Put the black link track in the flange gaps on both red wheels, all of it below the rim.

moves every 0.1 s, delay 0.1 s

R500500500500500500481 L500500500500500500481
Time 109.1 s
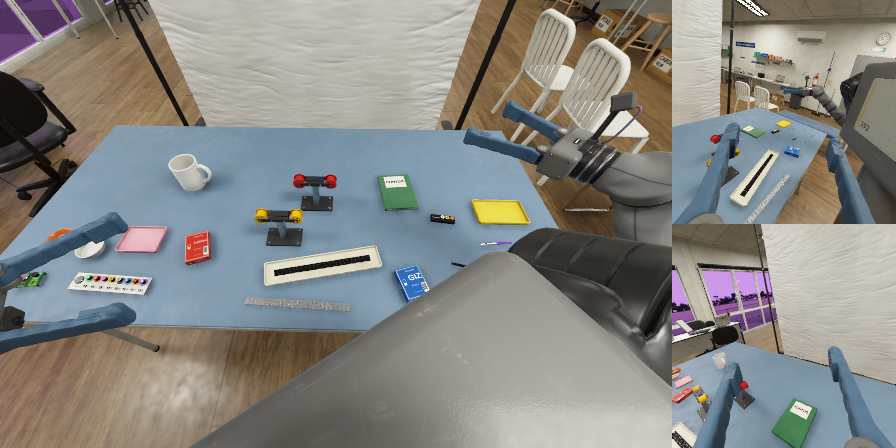C553 R575577372436507577577499564124e613616251 L437572289587506549549497413124e399631206

R497504501498501500500 L500503504499499501500
R492511504495501500500 L499507510496496502500
R484520507491502501500 L498513520493493503500
R477529510488503501500 L497518528490489505500
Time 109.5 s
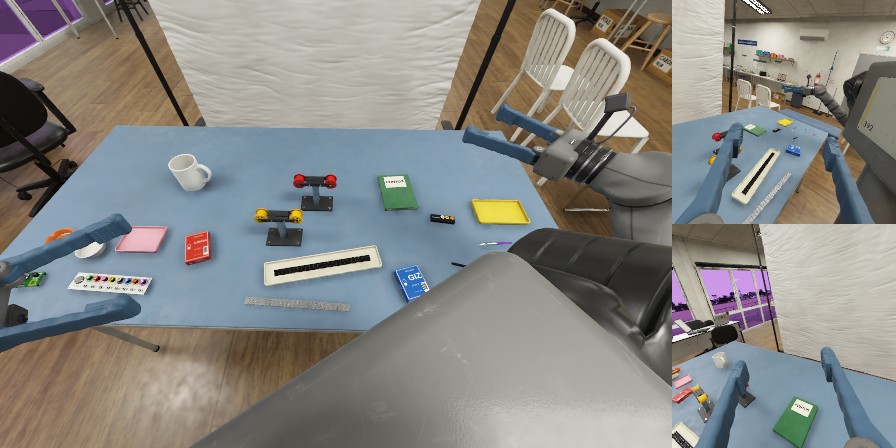C553 R573580373437510577577502563105e614615251 L436574292585510551552495415105e398630207

R471536512485505501500 L498524535487487506500
R466540512482505500500 L499528539486485507500e493495510
R462542511481505499500 L501531540485484507500e494496513
R460543509480504498500 L503533540484483508500e495496515
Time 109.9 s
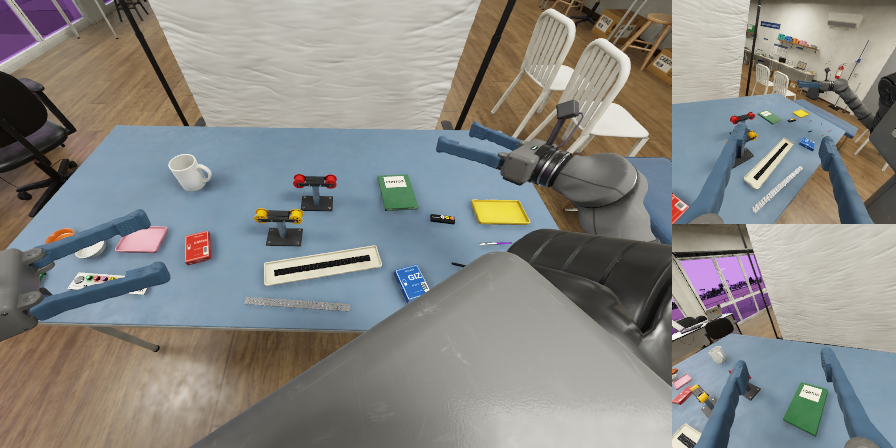C553 R562593377441525577580514558105e616613254 L436582304576524561565487425105e396629210

R459543507480504497500 L505535539484483508500
R458542505480504496500 L508536537484483508500
R458541502480504495500 L511537535484483508500
R457539499481503494500 L514537532484483508500
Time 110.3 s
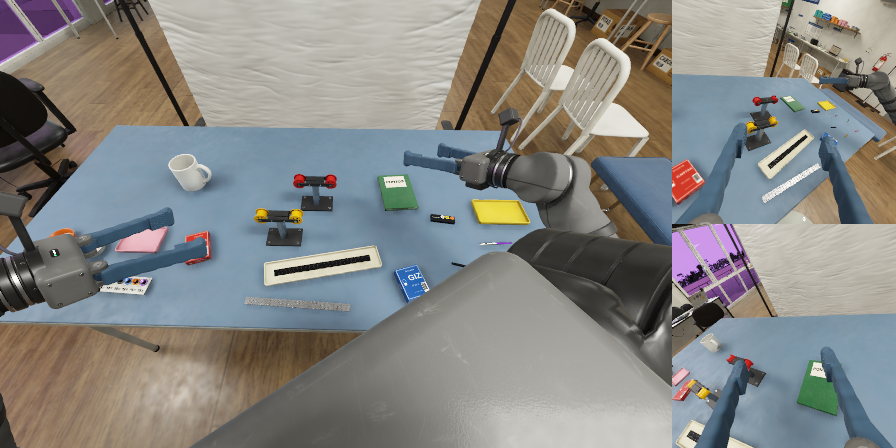C553 R548607379445543572584523550105e620611265 L439594317561542567578480441105e394627216

R456539496481503494500 L516538530484483508500
R455538493481503493500 L518539527484483508500e496491530
R455536489481503492500 L521539524484483508500e490485531
R457535485481503491500e496487565 L523539521485484508500e479473535
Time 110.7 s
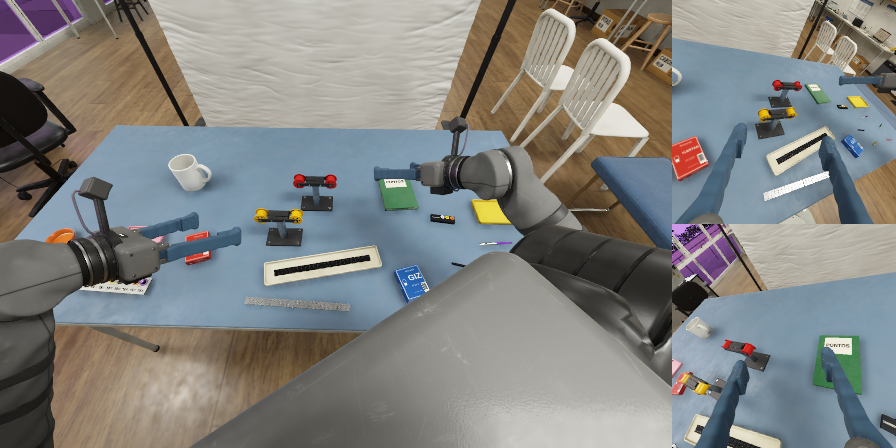C553 R533620377452562562587526542105e620608282 L445607327544559568589478461105e393624225

R459532481482503490500e493483566 L524538517485484508500e460450540
R461530478483502490500e497464573 L524537514485485507500e449427548
R465527475484502490500e500444578 L521536511486485507500e453414554
R473524475486502491500e498439573 L517533507488487506500e469420553
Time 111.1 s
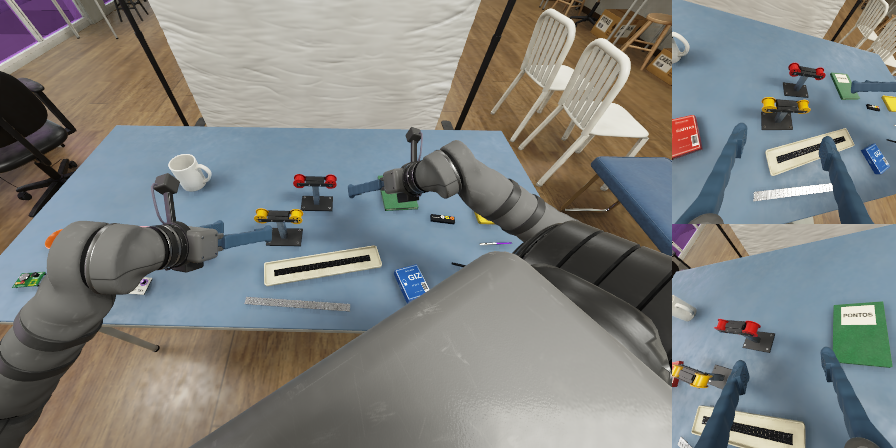C553 R519630371461578550591524534105e619599306 L454619332527573563596481480105e379605240

R480520475488502492500e491448561 L514529505489489505500e486434549
R484518475489502492500e484463549 L513526503490490504500e499449545
R486517472488502492500e479473543 L515525503489490504500e510460544
R487517469488502492500e474481540 L516526502489490504500e518470543
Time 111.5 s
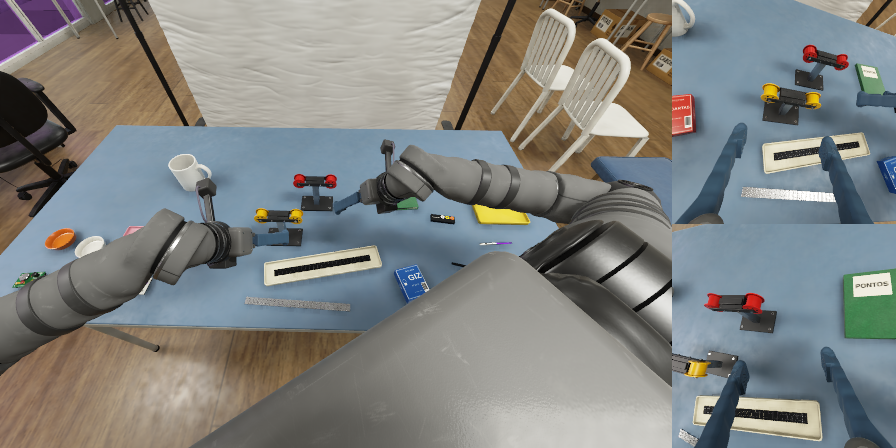C553 R513636362471587541594518528105e614585325 L459628334515581556599485495105e377586256

R488517466487502491500e471487536 L518527501489490505500e525476543
R491517462487503490500e468493533 L520528500489489505500e530477543
R494516459487503488500e466499530 L521530500488488506500e535476544
R498514460488503488500e468502525 L519528499489489505500e535476540
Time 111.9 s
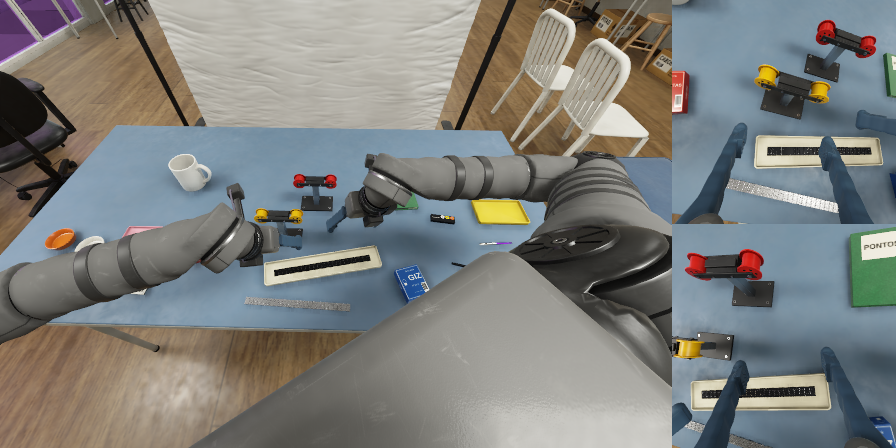C553 R509643349485595528597510521105e604582336 L466639334502590545599492511105e386578271

R500512465490503489500e473504519 L516525498490491505500e532479533
R501508476492502493500 L511517498493494503500e522485522
R501504487
hold
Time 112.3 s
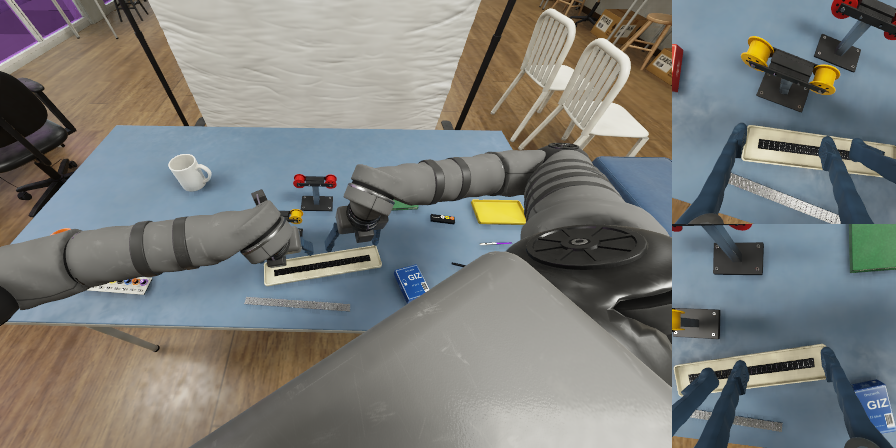C553 R510645341493598521598504519105e597583341 L470645334496592538598497518105e394572279

hold
hold
R501510496e501498500 L502509497e502500501
R502519493e501495501 L505519494500499499500e504500503
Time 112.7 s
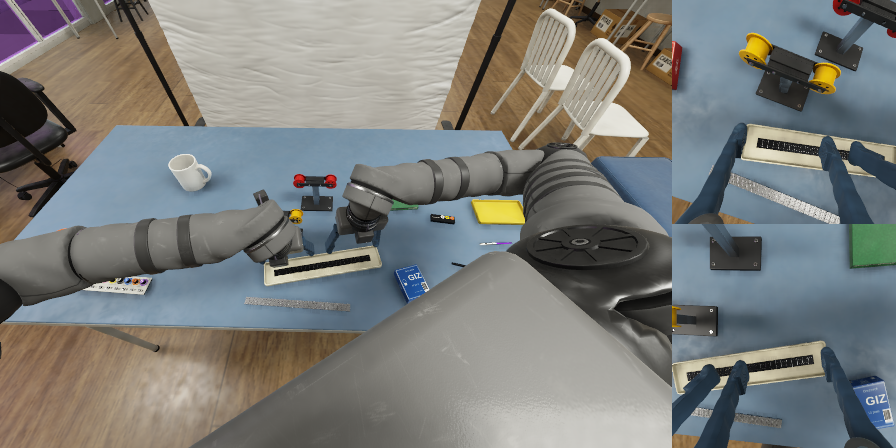C553 R510646341493598520598504519105e597583341 L470645333496593537598497518105e395572280

R503526492e501491503 L506526492e506499504
R503527494e499489505 L505527493e507499505
R502525496e497489506 L503524496e506499504
R501521498e496491506 L502521498e506500504
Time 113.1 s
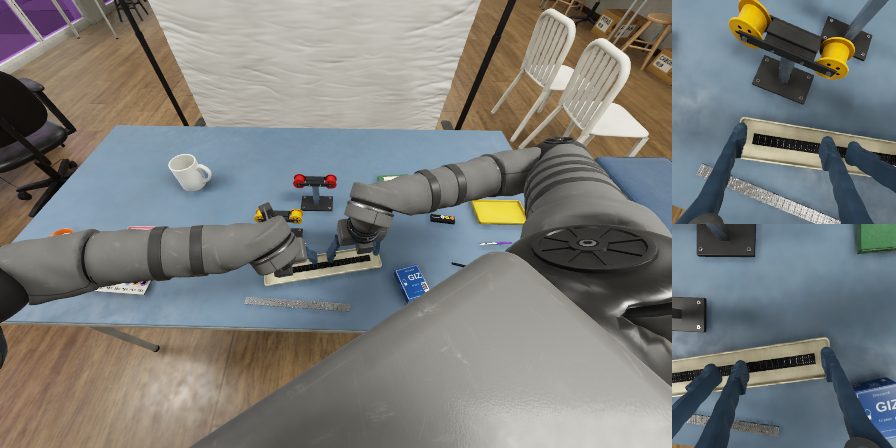C553 R511654338493598520598503519105e596580342 L472654331496593537598496519105e397572281

R500518499e496493505 L500518499e505500503
R501515500e497495504 L500515499e504500502
R501510500e498496502 L500510500e502500502
L500507500
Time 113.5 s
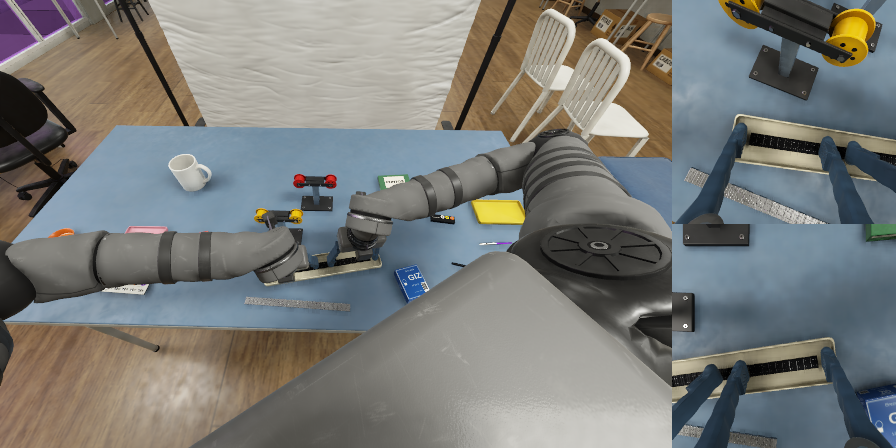C553 R511658338493598520598503519105e595578344 L472658331496593538598496519105e398571282

R501507500500499500460 L500507500500500500460
R501507500500499500460 L500507500500500500460
R501507500500499501460 L500507500500500500460
L500507500499500500460
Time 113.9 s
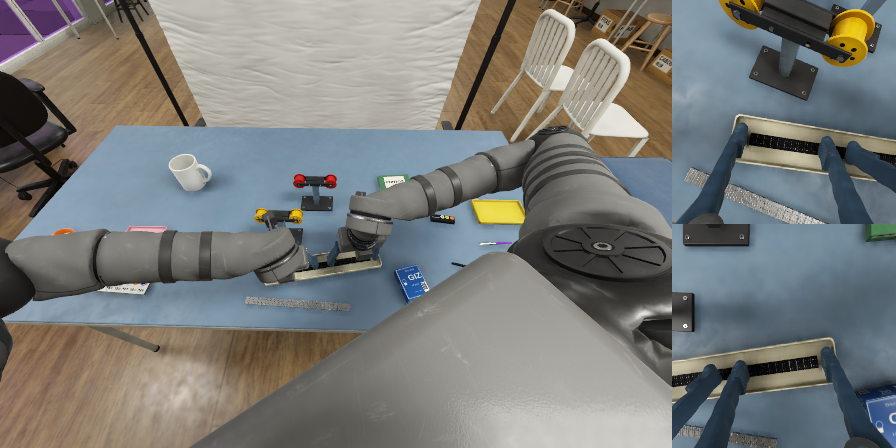C553 R510658339492598520598504519091e595577345 L472658331497592538598495519080e398571283

R501508500499500500460 L497509499499500501490
R501509500499501498490 L497509499499500501473
R502510500500501499490
R502509500500500499490
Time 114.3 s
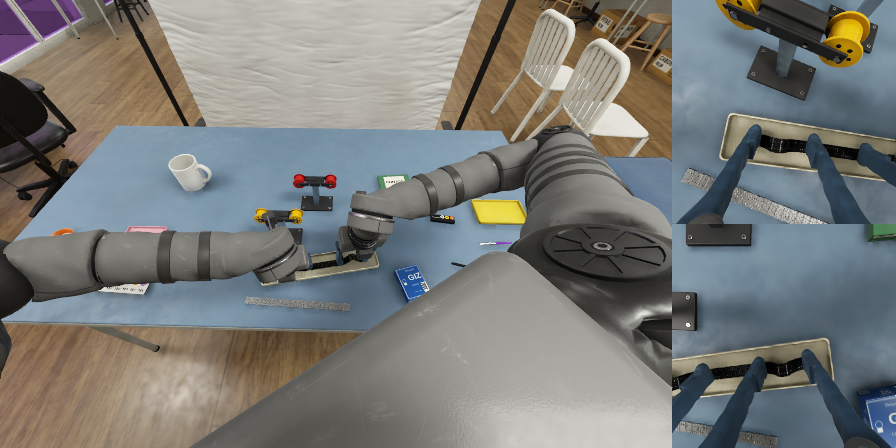C553 R510658338491598519598505519052e595577344 L472657331498592538598495519064e398571282

R502509500500500499490
R502509500500500498490
R503509500500501498490
R503509501500501498496
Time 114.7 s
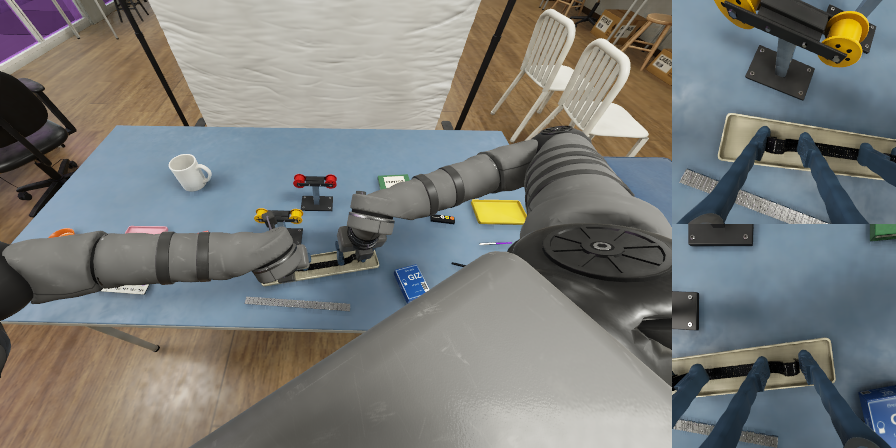C553 R510658338491598520598506520043e596577344 L473658332499592539598493518041e397572282

hold
hold
hold
hold
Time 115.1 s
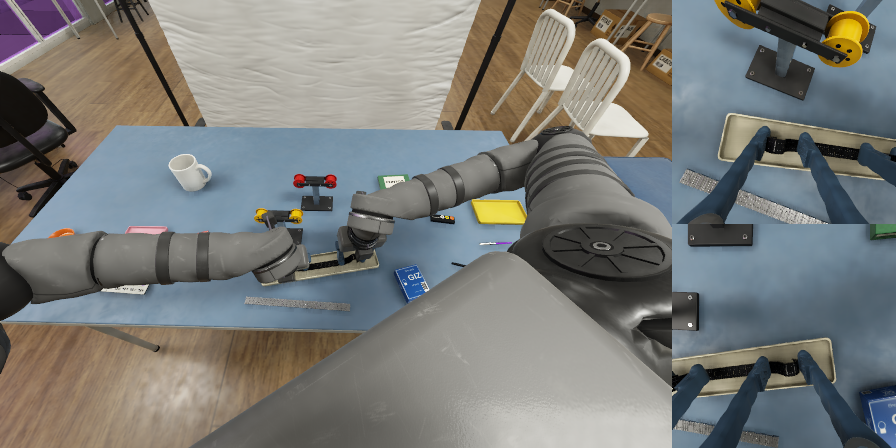C553 R510658338490598519598506519041e596577344 L473658332499592539598493518041e397572282

R500500501500500500500 L500500501500500500500
hold
hold
R500501500500500499497 L500501500500500501497
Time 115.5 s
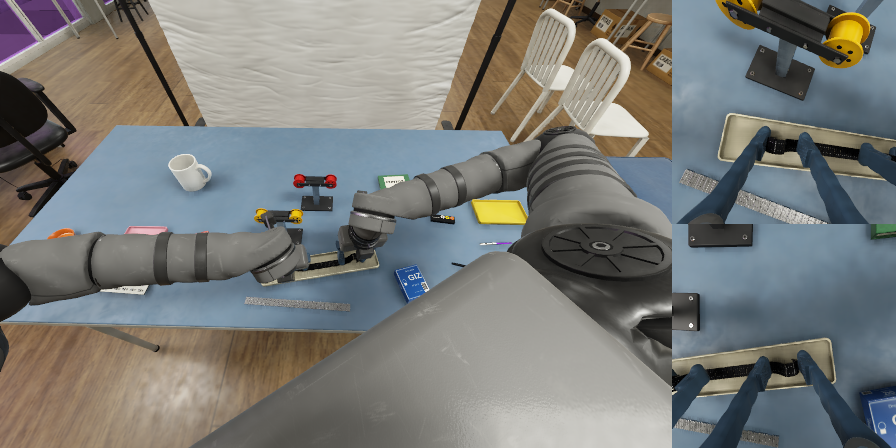C553 R510658338489598519598507519040e596577344 L473657331500592539598493518039e397572281

R500501500500500499490 L500501500500500501490
R500501500500500499493 L500501500500500501493
R501501500500500502500 L498501500500500498500
R503502500499500505490 L495502498500499496494
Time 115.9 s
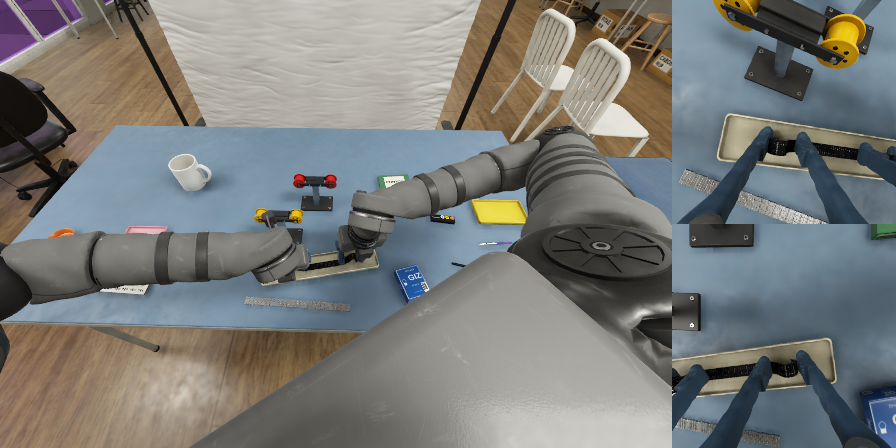C553 R509658338489598519598507519034e596577344 L473657332500592539598492518031e397572281

R504501500499500509500 L495501498501499491500
R503498500498500513500 L497497499502499487500
R502497500498500512500 L498496500502500488500
R502498500 L498498500
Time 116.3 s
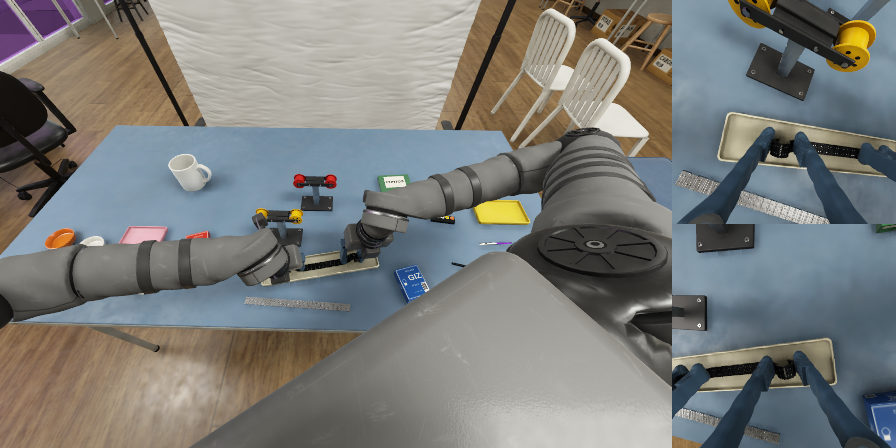C553 R510657338477596517596520519028e605574338 L472657331511591540596480519027e390576275

hold
R500499500500500501490 L500499500500500499492
hold
L497501500
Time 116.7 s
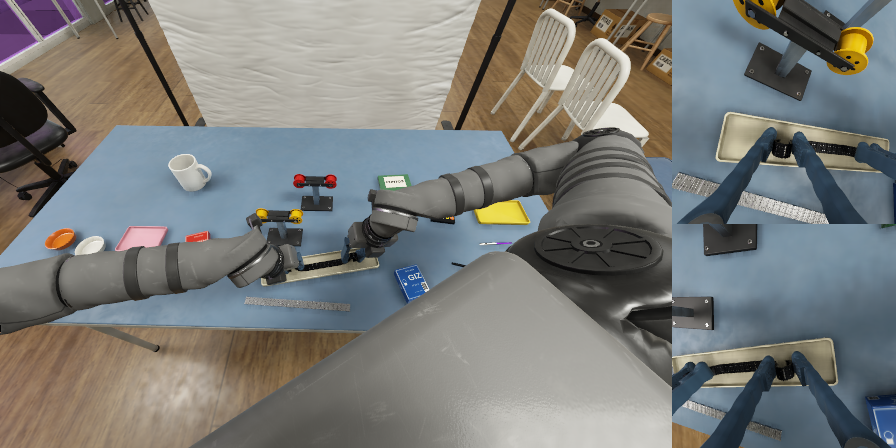C553 R509656338473595516595524519023e607573337 L473656331514590541596477518023e388577273

hold
L497501500500500501496
R504502501500500498505
hold
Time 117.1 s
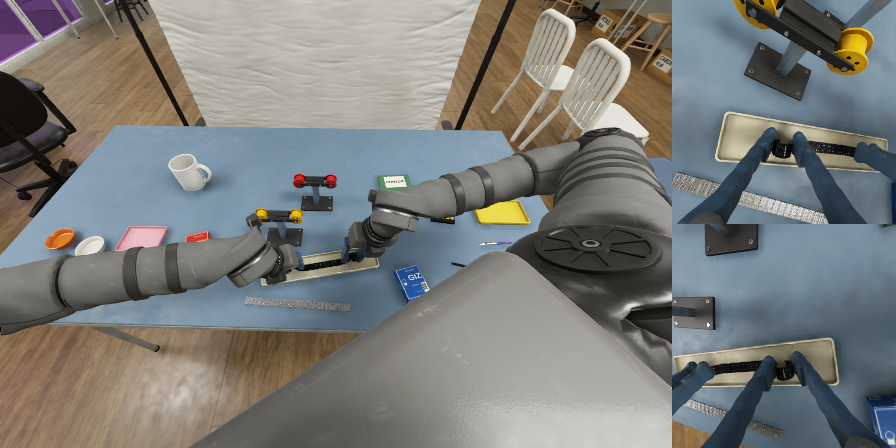C553 R509656338473595516595524519023e607573337 L473656331515590541595476518022e388577273

hold
hold
R503502501
hold
hold
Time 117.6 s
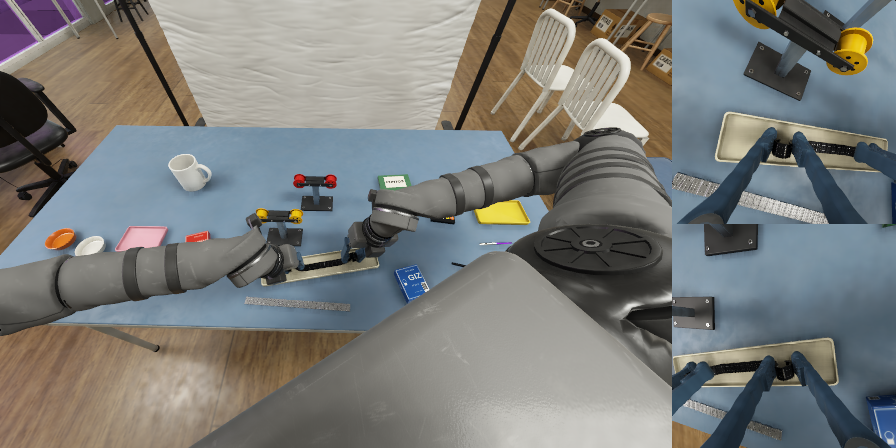C553 R510656338473595516595524519023e607573337 L473656331515590541595476518022e388577273

R502493502500500502500 L497492501501500497500
R501482504499500506500 L498481503501500494500
R500467508498501508500 L497467508502500492500
R498455513498501508500 L497456513501500493500
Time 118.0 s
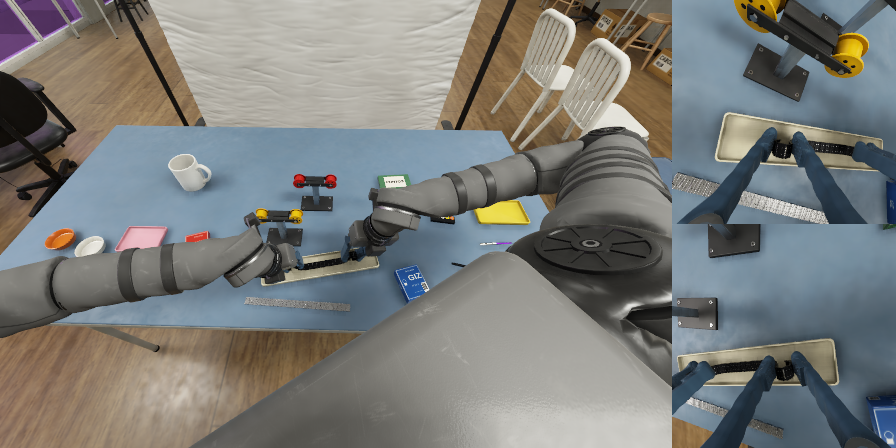C553 R509652339468594515594529519023e611569335 L473651332520589542594470518021e385577270

R498446517 L497447518501500495500e491470501
R497441520500502503500 L496441522500502498500
R497441524501505501500 L495440528500504499500
R496444528501507500500 L494443536500506500500
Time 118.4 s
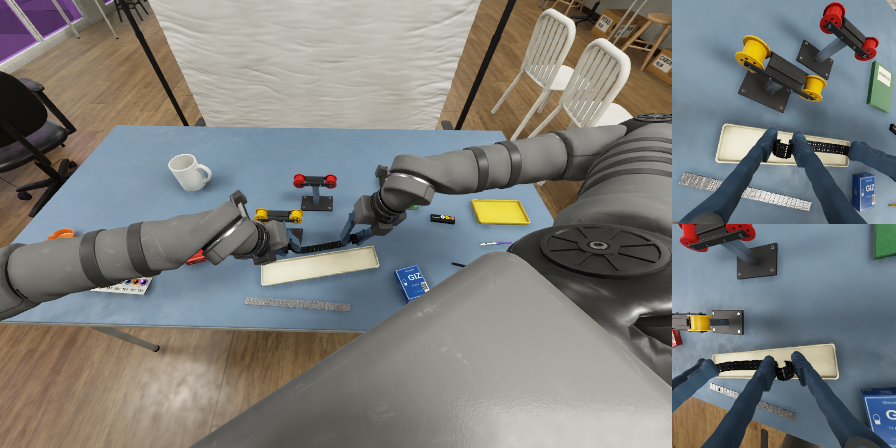C553 R508636344464592515593534517023e614562333 L472636338524587543593466517020e383566271

R495455538501508500500 L493454547501507500500
R494467547501508500500 L492466557501508501500
R493482554501508500500 L491481565501508501500
R492493557501508500500e483501515 L490492568501508500500
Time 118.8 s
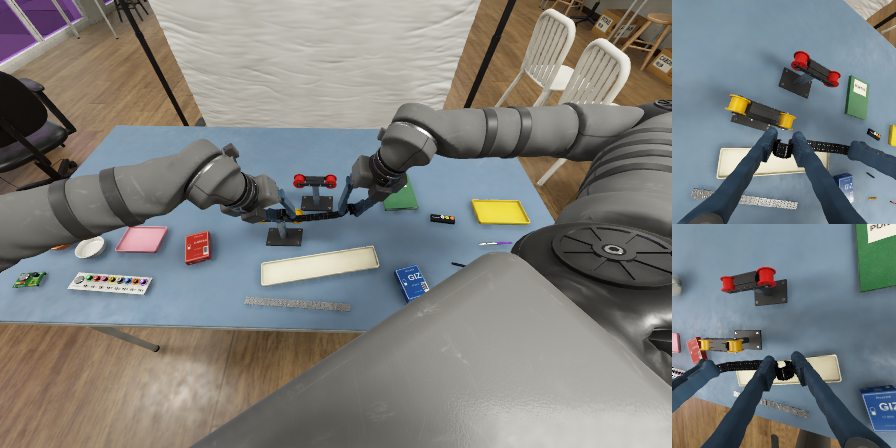C553 R506621359465592519594534509022e612560336 L470621356528587540594467508020e387559276

R492499556501508500500 L490499566502507500500
R493502552501507500500 L490501561502506500500
R494502544502506500500 L492502551502505500500
R496502534502505500500 L493501540502504500500
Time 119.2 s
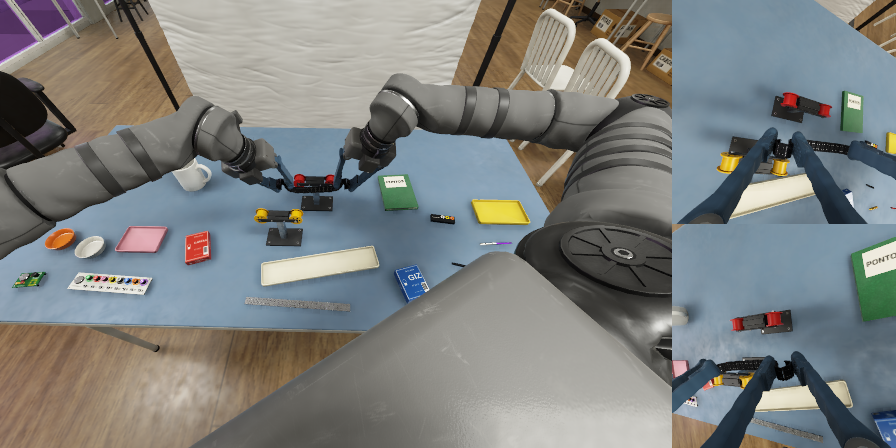C553 R504621374467592522594534502022e606561340 L467621374531587539594466501020e397560283

R497501521 L495501525
R499501511 L497500513
L498500505
hold
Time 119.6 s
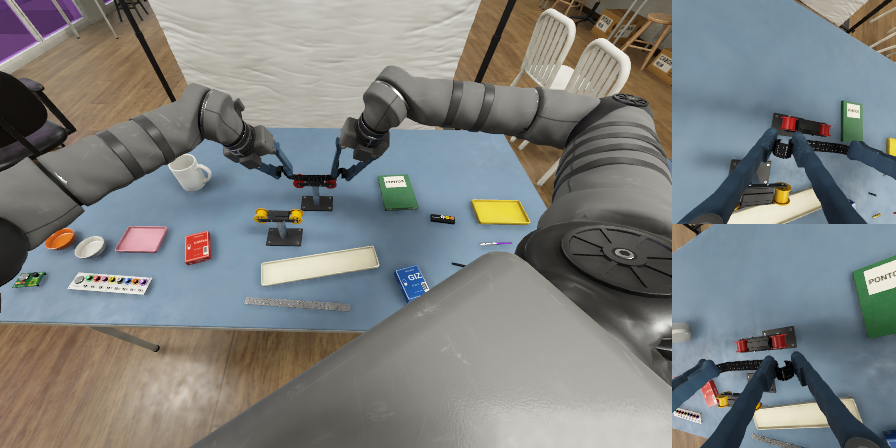C553 R502622381467591524594534499022e604562342 L466621382532586539594466497020e401561286

hold
hold
R501501505 L499501505
R501503510 L500503510
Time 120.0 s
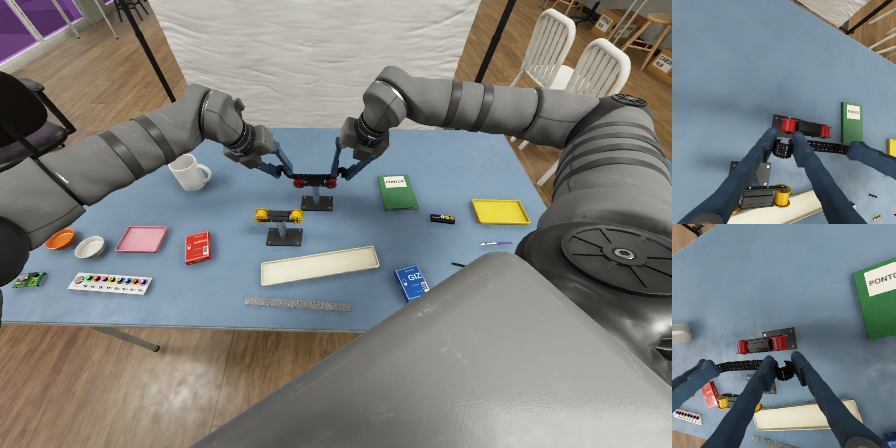C553 R502622382467591524594534499022e604562342 L466621383532586539594466497020e401561286

R502506516 L501505516
R502508518 L501508518
R502510516 L501510516
R501511513 L501511512
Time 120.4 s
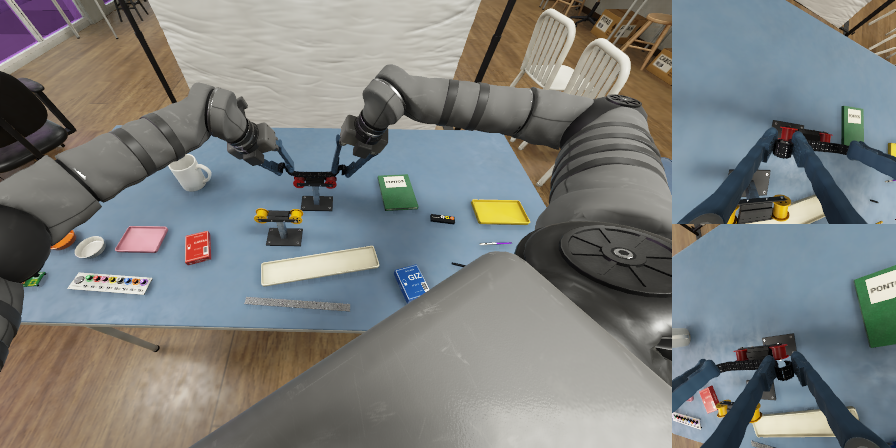C553 R503624387467591524594534499022e602563343 L467624388532586539594466497020e407562289

R501511508 L500510507
R501510504 L500509504
R501508501500500500500 L499508501
R500507500 L499507501
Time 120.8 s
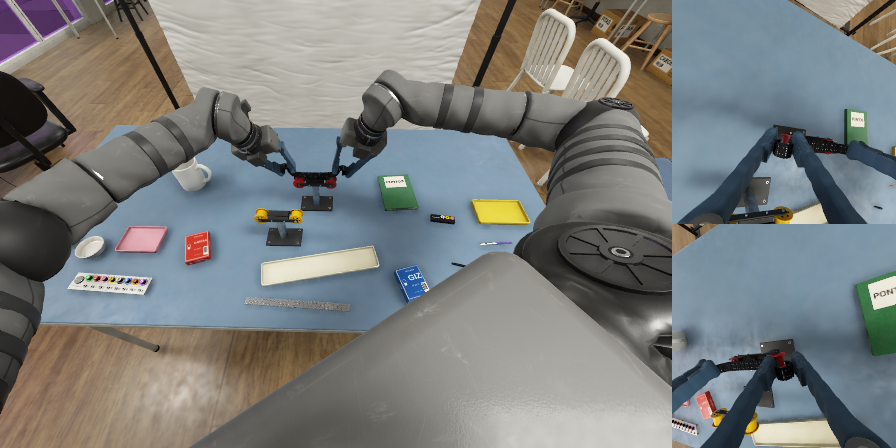C553 R503628389467591524594534499022e602564343 L467627390532586539594466497020e409564289

R500507500 L499507500
R500507500 L499506500
L499505500
hold
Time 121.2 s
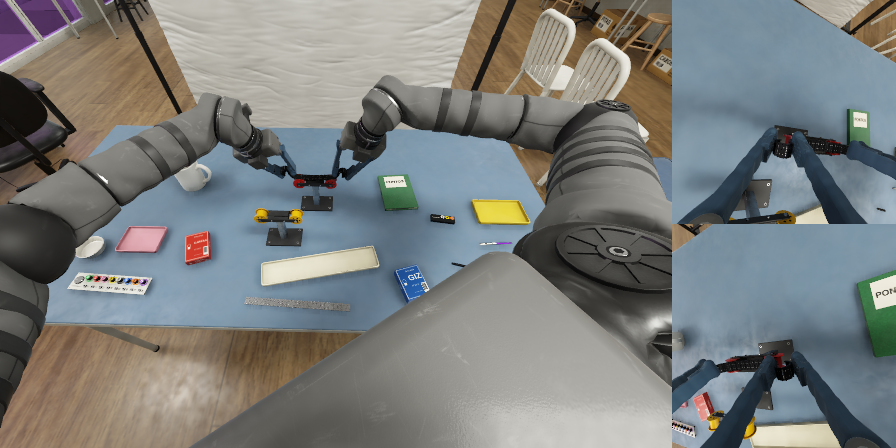C553 R503629389467591524594534500022e602565343 L467629390532586539594466497020e409565289

L500502500
hold
hold
R501502500500500499538 L500502500500500501540
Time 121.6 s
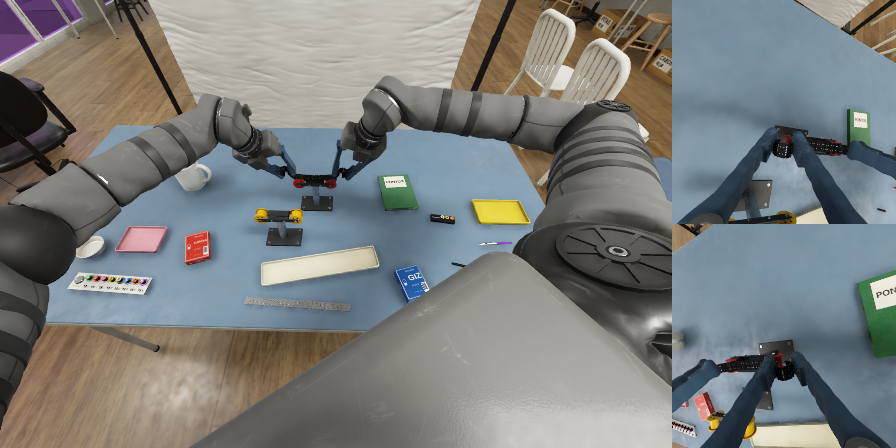C553 R503629389467591524594534500022e602565343 L466629390532586540594466498020e409565289

hold
hold
hold
hold
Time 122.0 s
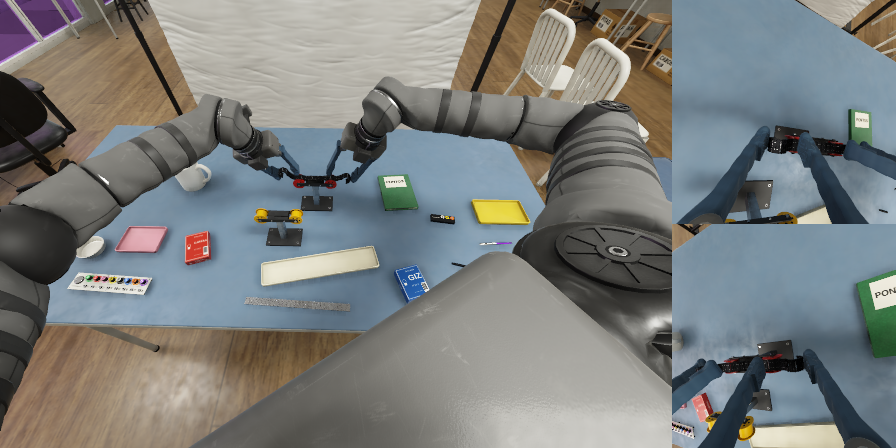C553 R503630389467591524594534500060e602565343 L466629390532586540594467498060e409565289

hold
R503500499500500500515 L497499500500500500515
R510500499 L490499500
R519498498 L481497499
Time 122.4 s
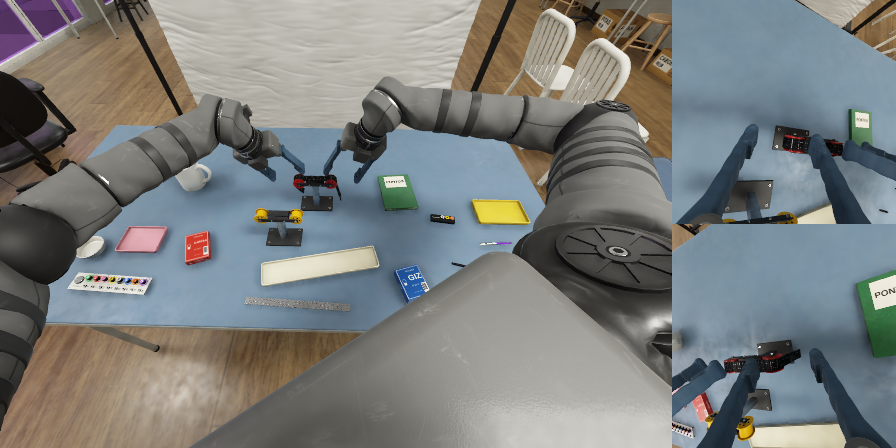C553 R505630389468591524594533500075e603565342 L465629390531586540594467498075e409565289

R528494495 L472494496
R533485490 L467485491
R533473484 L466474484
R529463478 L471463479
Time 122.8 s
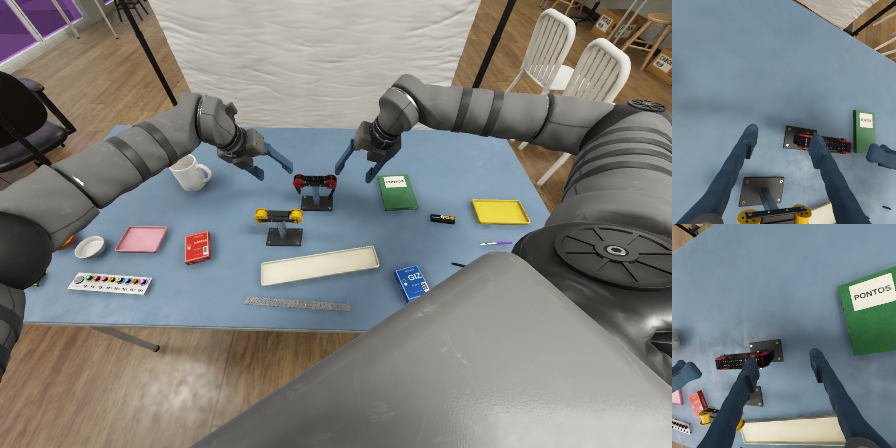C553 R514626386467591524594534500075e611561336 L455625388531586540594467498075e401563285

R522455473 L477455474499500500500
R516456474 L484456474
R510461477 L489461477
R506472484 L494472484
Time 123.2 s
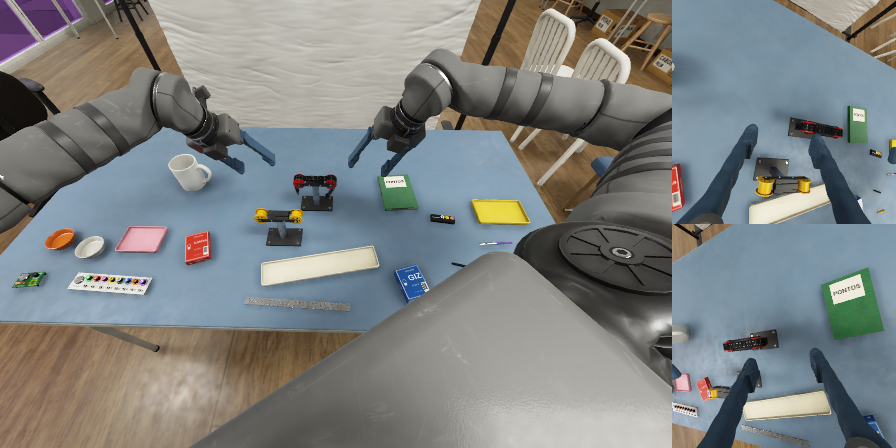C553 R520611378467591525594534500075e618555329 L449611380531586540594467498075e390555279

hold
R501494496
hold
hold
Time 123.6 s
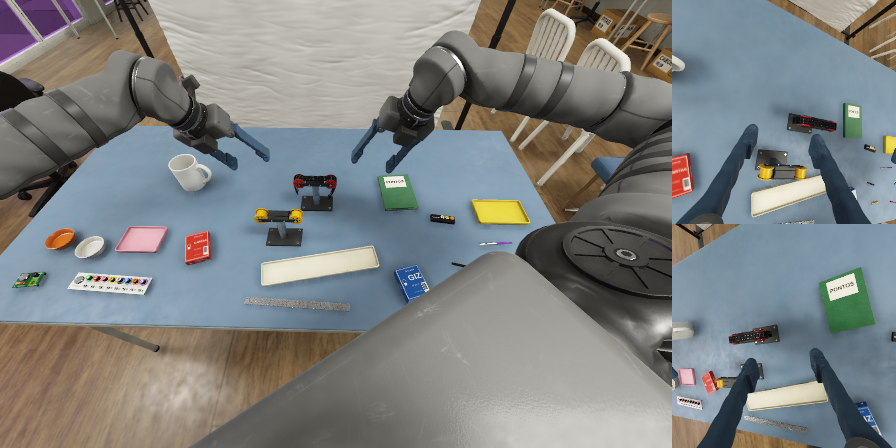C553 R521608376467591524594534500075e619554328 L448607378531586539594467498075e389552278

hold
L500500500
hold
hold
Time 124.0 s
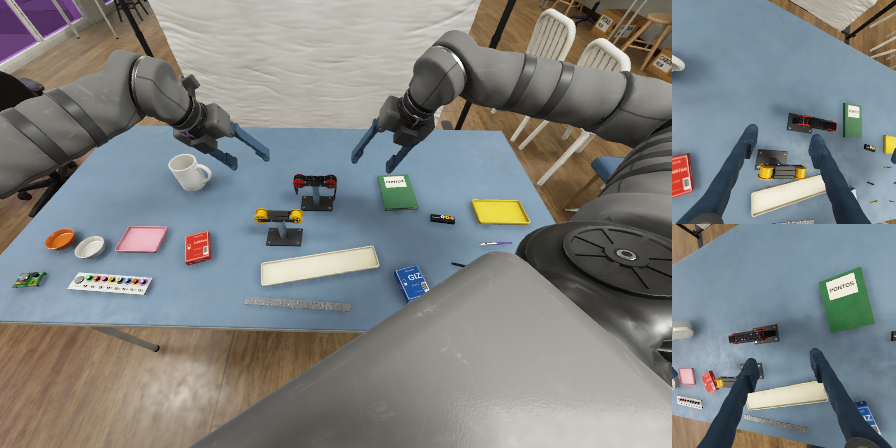C553 R521608376468591524594534500075e619554328 L448607377531587539594467498075e389552278

hold
hold
hold
hold
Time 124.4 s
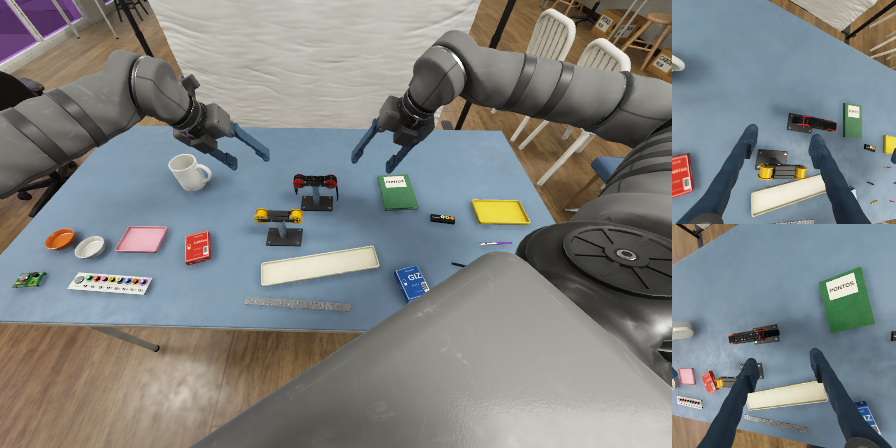C553 R521608376468591524594534500075e619554328 L448607377531587539594467498075e389552278

hold
hold
hold
hold
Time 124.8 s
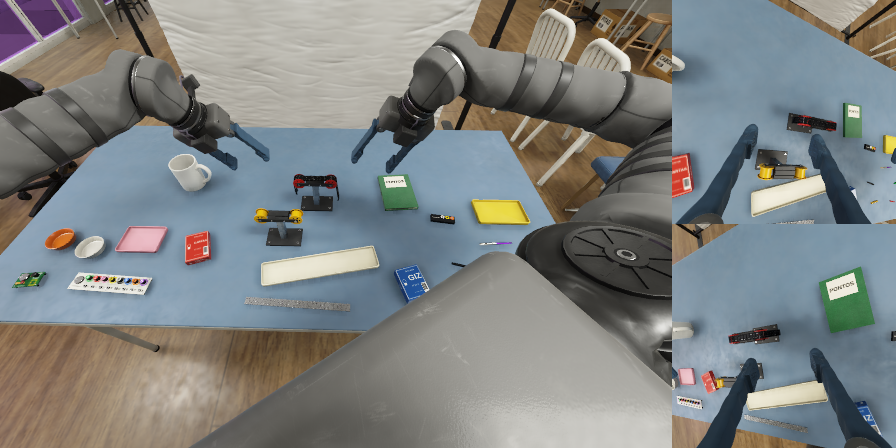C553 R521608376468591524594534500075e619554328 L448607377531587539594467498075e389552278

hold
hold
hold
hold
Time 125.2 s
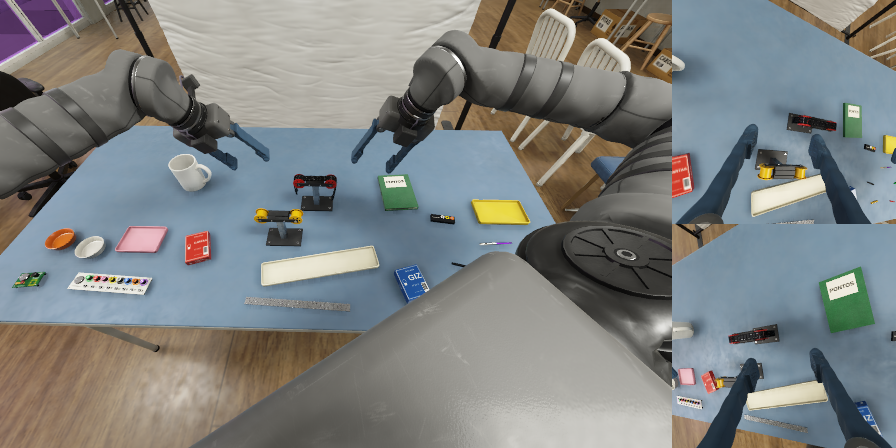C553 R521608376468591524594534500075e619554328 L448607377531587539594467498075e389552278

done
